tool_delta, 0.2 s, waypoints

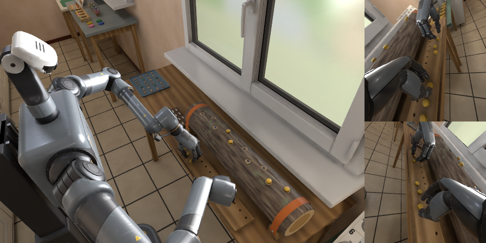R 54 889 538, 0 100 0, 11 0 99, 22, tips 16 27 124, 25 66 125, 6 66 125, -13 40 66. L -51 889 741, 0 100 0, -89 0 45, 22, tips 17 -28 124, 25 -66 125, 6 -67 125, -13 -40 67. Base. Camera 1802, -6 67 74, 100 10 0

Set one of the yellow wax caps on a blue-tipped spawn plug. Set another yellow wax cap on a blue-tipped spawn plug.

R500500503500500500501t500501500i501500500m500500500r500500499 L500500503500500500501t500500500i500500500m500499500r500500500
